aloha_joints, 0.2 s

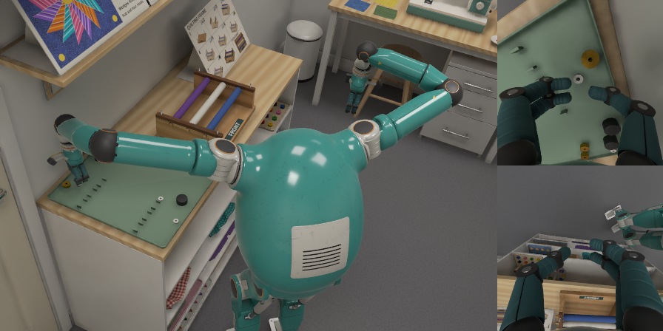R joints 103 107 -63 127 -65 94 77, 349 -339 218, 0 0 -100, -87 50 0, 28, tips 0 -23 145, 12 22 147, -12 22 147. L joints 107 111 -118 79 -66 64 3, 357 660 42, 0 0 -100, 93 37 0, 22, tips 0 20 129, 12 -19 130, -12 -19 130. Torso joints 430. Base. Camera -1007 555 1403, 67 -26 -70, -28 -96 8
[1.870, 1.932, -2.066, 1.385, -1.153, 1.124, 0.059, 0.17, 0.000, 0.020, 0.129, 0.012, -0.019, 0.130, -0.012, -0.019, 0.130, 1.805, 1.873, -1.107, 2.223, -1.142, 1.649, 1.340, 0.22, 0.000, -0.023, 0.145, 0.012, 0.022, 0.147, -0.012, 0.022, 0.147, 0.430, 0.000, 0.000, 0.000]

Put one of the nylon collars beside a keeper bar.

[1.831, 1.904, -2.087, 1.386, -1.136, 1.067, 0.062, 0.18, 0.000, 0.021, 0.129, 0.012, -0.020, 0.130, -0.012, -0.019, 0.130, 1.805, 1.872, -1.107, 2.223, -1.142, 1.649, 1.340, 0.22, 0.000, -0.023, 0.145, 0.012, 0.022, 0.146, -0.012, 0.022, 0.147, 0.430, 0.000, 0.000, 0.000]
